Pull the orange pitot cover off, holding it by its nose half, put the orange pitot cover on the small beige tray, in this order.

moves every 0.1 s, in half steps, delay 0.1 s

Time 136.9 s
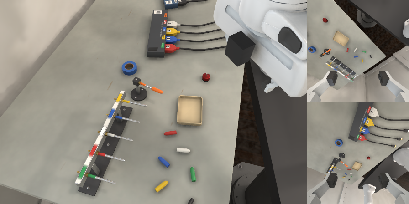C554 R507581433496600492595506529080e627515416 L540581320503600509544507411080e615517223

hold
L496504504502496498500
L489510509506488494500
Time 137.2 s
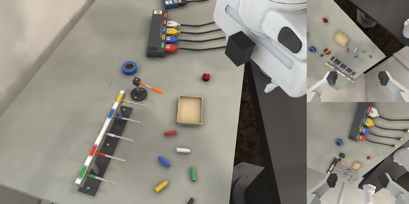C554 R507581433496600492595506529080e627515416 L540581320503600509545507411080e615517223

L483516517510480493500
L479522521515474491500
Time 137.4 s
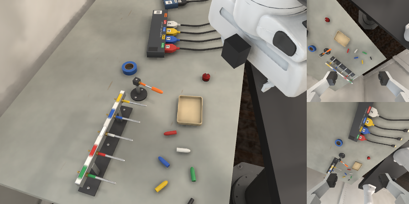C554 R507581433496600492595506529080e627515416 L538582321505599513550508414080e614517224

L477524523519470489500
L477528523519470491500
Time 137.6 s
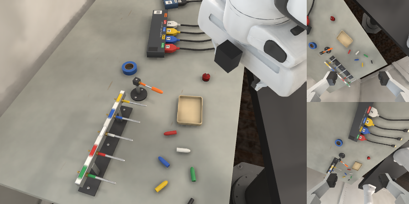C554 R507581433496600492595506529080e627515416 L536585324507598519560511420080e613516226

L479528525516470493500
L479528525518470493500
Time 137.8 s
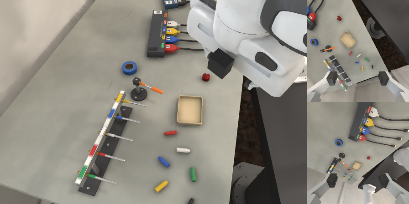C554 R507581433496600492595506529080e627515416 L533588327508596526569514429080e611516227

L479530525518470493500
L479530523518470495500
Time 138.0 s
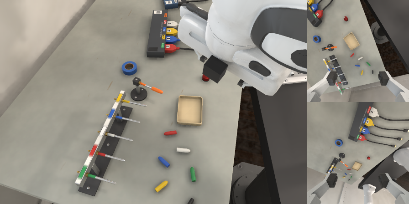C554 R507581433496600492595506529080e627515416 L531591329507594534577516439080e609515229

L479530525516468495500
L479530525516468495500
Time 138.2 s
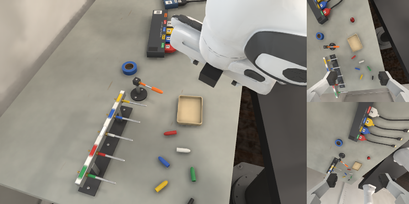C554 R507581433496600492595506529080e627515416 L528594332505591540584518449080e608515231

L479532525516468497500
L479534523516468499500
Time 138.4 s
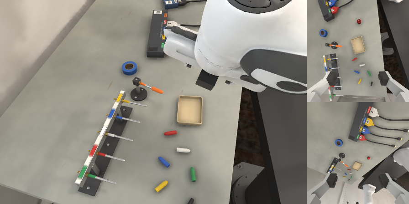C554 R507581433496600492595506529080e627515416 L526597335501589546590519462080e606515233

L481532525516468499500
L481534525514468499500
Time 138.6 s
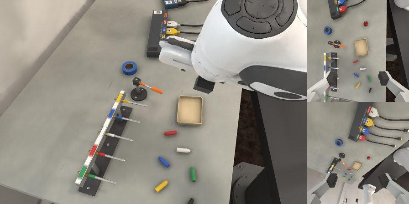C554 R507581433496600492595506529080e627515416 L523601338496586551595520475080e603515236

L481534523512468499500
L481534523512466499500
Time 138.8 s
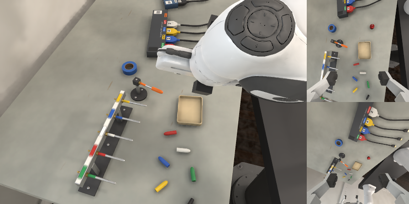C554 R507581433496600492595506529080e627515416 L521605340490583555597520488080e601515239

L479534523512466499500
L481536523510466501500
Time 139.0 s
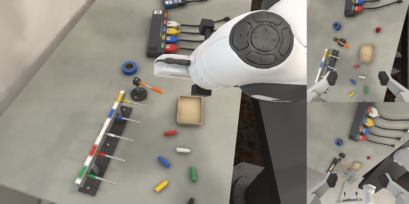C554 R507581433496600492595506529080e627515416 L519609343483581557598519502080e598515243

L481536523508466500500
L483536523508466498500
